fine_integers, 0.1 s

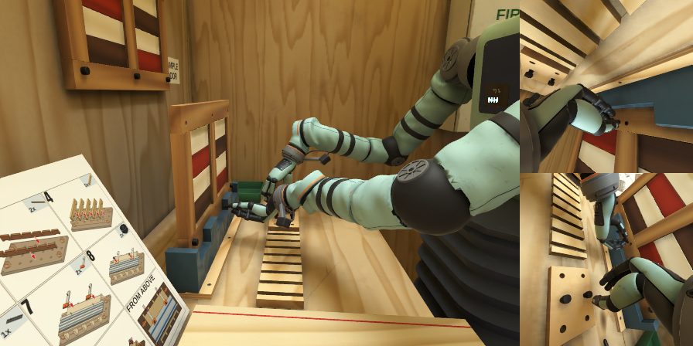R 482 -249 69, 9 -11 -99, 75 67 -1, 20, tips 13 23 104, 17 56 106, 3 55 105. L 573 -124 88, 99 -10 7, 2 68 73, 6, tips 13 -28 105, 18 -45 105, 4 -49 106. Base. Camera 451 593 353, 9 -97 -24, -100 -9 -1
48172,-24947,6859,12305,27533,-964,2005,1296,2298,10447,1748,5592,10568,341,5535,10509,57316,-12395,8811,6827,13648,5799,648,1258,-2815,10479,1792,-4529,10505,386,-4916,10564,0,0,0

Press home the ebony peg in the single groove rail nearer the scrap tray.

48145,-24936,6815,12290,27525,-973,1984,1218,2357,10450,1748,5594,10570,343,5540,10506,58157,-12516,8852,6876,13409,5974,390,1253,-2955,10451,1791,-4538,10505,388,-4785,10526,8,-2,1
